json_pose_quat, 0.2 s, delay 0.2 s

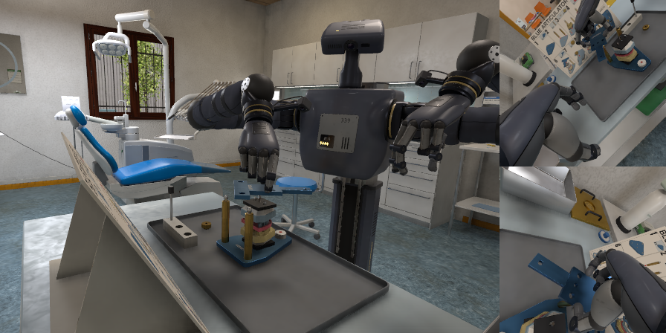R 554 48 166, 1 0 -100, 74 68 0, 32, tips 15 15 110, 16 78 110, 6 45 63, -10 43 56, -22 42 51. L 389 279 227, 0 0 -100, -87 50 0, 68, tips 15 -5 125, 24 -88 125, 6 -88 126, -10 -40 66, -22 -39 59. Camera 1031 389 330, -76 -61 -20, -63 77 3
{"right": {"position": [0.554, 0.048, 0.166], "rotation": [0.004, 0.402, 0.916, -0.001], "gripper": 0.032, "thumb": [0.015, 0.015, 0.110], "index": [0.016, 0.078, 0.110], "middle": [0.006, 0.045, 0.063], "ring": [-0.010, 0.043, 0.056], "little": [-0.022, 0.042, 0.051]}, "left": {"position": [0.389, 0.279, 0.227], "rotation": [0.000, -0.501, 0.866, 0.002], "gripper": 0.068, "thumb": [0.015, -0.005, 0.125], "index": [0.024, -0.088, 0.125], "middle": [0.006, -0.088, 0.126], "ring": [-0.010, -0.040, 0.066], "little": [-0.022, -0.039, 0.059]}}

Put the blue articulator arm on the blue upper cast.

{"right": {"position": [0.524, 0.005, 0.158], "rotation": [-0.001, 0.191, 0.982, 0.001], "gripper": 0.016, "thumb": [0.015, 0.027, 0.108], "index": [0.017, 0.067, 0.107], "ring": [-0.011, 0.043, 0.056], "little": [-0.021, 0.041, 0.051]}, "left": {"rotation": [0.001, -0.501, 0.866, 0.002], "middle": [0.006, -0.089, 0.126], "little": [-0.021, -0.039, 0.059]}}
